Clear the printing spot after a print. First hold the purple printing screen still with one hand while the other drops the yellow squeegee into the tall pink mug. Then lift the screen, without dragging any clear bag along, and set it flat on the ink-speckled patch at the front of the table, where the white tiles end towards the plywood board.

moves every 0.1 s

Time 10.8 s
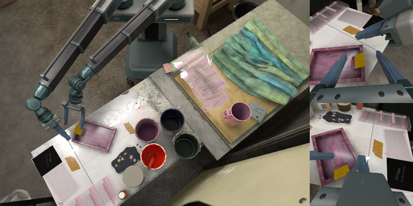C569 R387768301552566446428500431000e367726357 L390768318479566428404500528080e420726382

R500519500e498521499 L501519501e500521500
R501512501e498518501 L501512500e501518502
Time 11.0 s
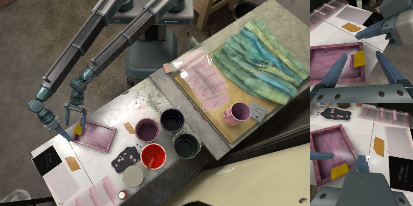C569 R387772300552566446428500431000e366731357 L390771318479566428404500528080e420731382

Re499508501 Le500508501
L501498501
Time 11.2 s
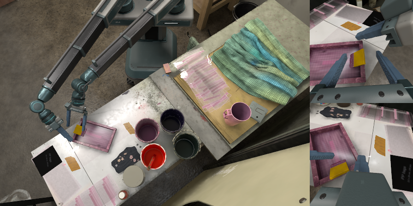C569 R387774300552565445428500431000e366733357 L390774318479565427404500528080e420733383

hold
hold
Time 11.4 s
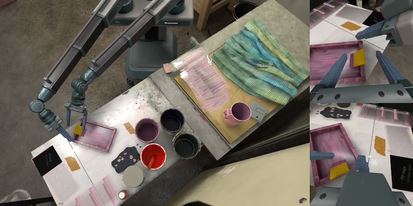C569 R387774300552565445428500431000e366733357 L391774318479565427404500528080e420733383

R501499500
R501502501502500502500 L502502499502500499500
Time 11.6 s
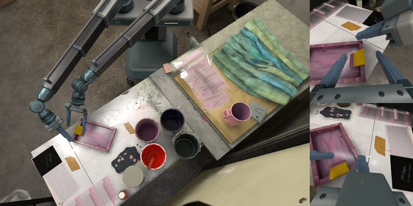C569 R387775300552566445427500431000e366733357 L391774318479565427404500528080e420733383

R501505502503500503500 L502507498505500498500
R501507502504500504500 L502510497508500498500
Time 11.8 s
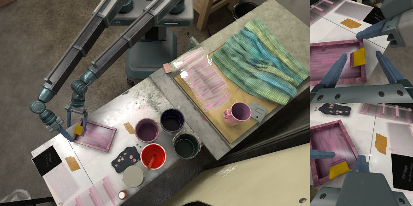C569 R387776301550568447427500431000e367733356 L391777317480569430404500528080e420733381

R501508501505500505500 L502512497509500498500
R501506501504500504500 L501512498509500497500
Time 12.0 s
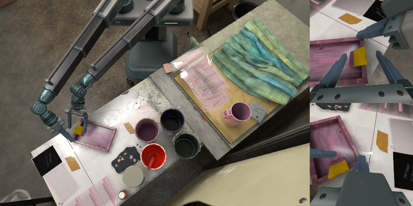C569 R387778301548571449427500431000e369733355 L391779317481573434404500528080e419733377

R501503501503500503500 L500510499508500497500
L500506500506500498500
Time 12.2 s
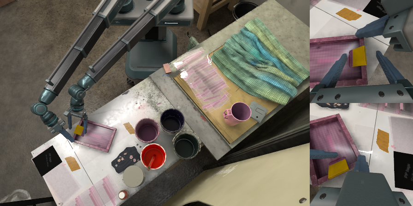C569 R387779301547573450427500431000e369733354 L391782316483578440404501528080e418733374

L501505500505500499500
L500502500
